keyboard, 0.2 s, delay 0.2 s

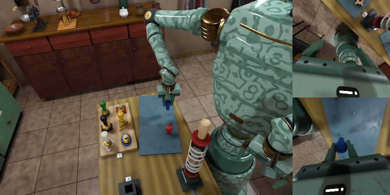R 77 713 664, 0 100 0, -100 0 -9, 33. L 325 590 243, -3 100 -2, -63 0 78, 110. Base. Camera 810, -4 70 71, 100 6 0

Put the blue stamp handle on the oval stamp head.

R> a23 r2 s18 q17 x10
